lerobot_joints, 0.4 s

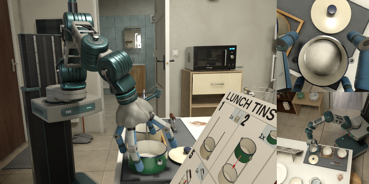R joints 1 15 45 80 -33 51 71, 699 -3 73, 9 33 -94, 50 -83 -24, 145, tips 0 -82 158, 82 0 157, 0 82 157, -82 0 157. Torso joints 524. Camera 1129 -415 349, -73 66 -18, 67 74 -3
{"j1.pos": 0.8, "j2.pos": 15.1, "j3.pos": 44.8, "j4.pos": 80.1, "j5.pos": -32.6, "j6.pos": 50.6, "j7.pos": 71.2, "grip.pos": 91, "thumb_x.pos": 0.0, "thumb_y.pos": -82.3, "thumb_z.pos": 157.6, "index_x.pos": 82.0, "index_y.pos": 0.0, "index_z.pos": 157.3, "middle_x.pos": 0.0, "middle_y.pos": 82.0, "middle_z.pos": 157.3, "ring_x.pos": -82.5, "ring_y.pos": 0.0, "ring_z.pos": 157.3, "t1.pos": 524.4}

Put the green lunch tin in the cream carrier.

{"j1.pos": 0.6, "j2.pos": 15.0, "j3.pos": 47.3, "j4.pos": 81.1, "j5.pos": -30.3, "j6.pos": 47.4, "j7.pos": 68.5, "grip.pos": 67, "thumb_x.pos": 0.0, "thumb_y.pos": -62.5, "thumb_z.pos": 157.7, "index_x.pos": 62.2, "index_y.pos": 0.0, "index_z.pos": 157.4, "middle_x.pos": 0.0, "middle_y.pos": 62.2, "middle_z.pos": 157.4, "ring_x.pos": -62.7, "ring_y.pos": 0.0, "ring_z.pos": 157.5, "t1.pos": 524.4}
